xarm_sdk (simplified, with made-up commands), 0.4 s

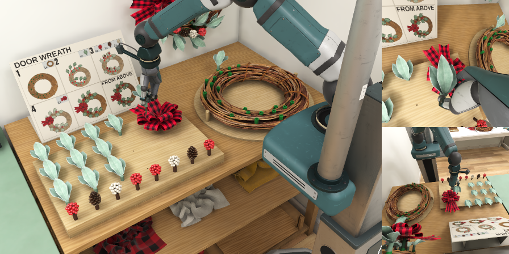R 559 314 152, -27 54 -80, 37 -71 -60, 0, tips 19 49 120, 17 70 108, 6 43 74. Base. Camera -434 761 940, 65 -41 -64, -55 -83 -3
arm.set_servo_cartesian([559.4, 314.5, 151.7, -143.0, -0.3, 27.3])
arm.set_gripper_position(0)
arm.move_thumb(18.6, 48.5, 119.8)
arm.move_index(16.9, 70.0, 108.1)
arm.move_middle(6.1, 43.3, 74.1)
base.move(0.0, 0.0, 0.0)

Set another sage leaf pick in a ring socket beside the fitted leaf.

arm.set_servo_cartesian([602.9, 208.8, 151.4, -143.0, -0.3, 23.6])
arm.move_thumb(19.6, 54.5, 117.0)
arm.move_index(17.3, 67.1, 107.6)
arm.move_middle(6.1, 43.4, 74.6)
base.move(-0.1, 0.0, 0.0)
